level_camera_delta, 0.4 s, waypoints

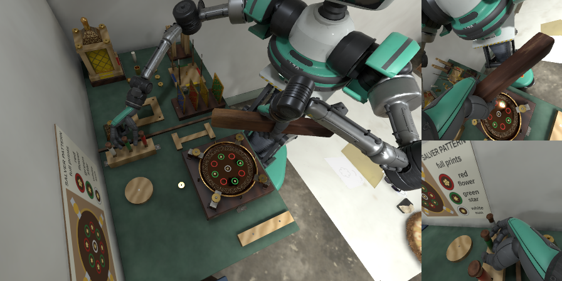R -252 714 384, 27 66 -71, -94 2 -34, 20, tips 19 22 124, 21 74 123, 5 40 110, -10 38 59, -21 38 55. L 212 518 317, -2 96 -29, -15 -29 -94, 0, tips 17 -53 119, 21 -61 124, 4 -55 123, -12 -55 120, -27 -67 109. Base. Camera 805, 7 86 50, 100 -8 0

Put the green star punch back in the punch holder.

R498497505500500500501t499500500i500501502m500500500r500500500l500500501 L500499500500500500500t503485492i499514495m500500500r500500500l500501500 B500500500
